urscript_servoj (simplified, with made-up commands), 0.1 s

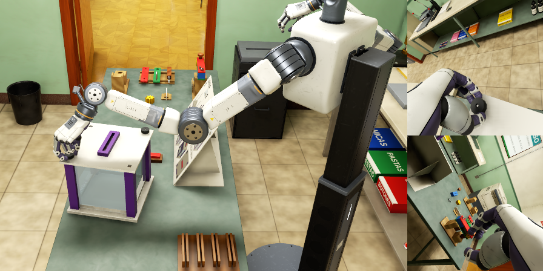R joints -20 64 43 127 91 -71 -43, 428 -380 424, 42 -10 -90, 52 84 15, 22, tips 15 28 124, 24 65 125, 6 66 125, -10 41 66, -21 39 59. L joints 37 31 29 65 -19 -82 39, 523 701 242, 0 -1 -100, -16 -99 1, 21, tips 15 -29 124, 24 -66 125, 6 -64 125, -10 -42 56, -22 -42 51. Torso joints 862. Base. Camera -585 1365 1134, 54 -64 -54, -75 -66 5
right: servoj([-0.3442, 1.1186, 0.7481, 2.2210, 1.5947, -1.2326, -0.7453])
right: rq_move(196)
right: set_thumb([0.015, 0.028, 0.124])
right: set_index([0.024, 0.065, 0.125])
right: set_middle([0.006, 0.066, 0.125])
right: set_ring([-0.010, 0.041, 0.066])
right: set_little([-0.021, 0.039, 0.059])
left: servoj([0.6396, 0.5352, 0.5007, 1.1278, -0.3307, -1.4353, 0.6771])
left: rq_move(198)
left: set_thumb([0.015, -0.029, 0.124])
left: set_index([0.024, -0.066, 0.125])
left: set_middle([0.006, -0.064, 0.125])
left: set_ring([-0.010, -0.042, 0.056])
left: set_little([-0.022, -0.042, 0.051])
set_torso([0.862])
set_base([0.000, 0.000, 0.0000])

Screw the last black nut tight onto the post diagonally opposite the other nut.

right: servoj([-0.3432, 1.1215, 0.7445, 2.2199, 1.5937, -1.2300, -0.7439])
right: set_thumb([0.015, 0.027, 0.125])
right: set_ring([-0.010, 0.041, 0.065])
left: servoj([0.5335, 0.5954, 0.5571, 1.1946, 0.0299, -1.3295, 0.1979])
left: rq_move(238)
left: set_thumb([0.017, -0.048, 0.118])
left: set_index([0.023, -0.056, 0.122])
left: set_middle([0.006, -0.055, 0.122])
left: set_ring([-0.011, -0.044, 0.055])
left: set_little([-0.021, -0.041, 0.051])
set_base([0.000, 0.000, -0.0004])
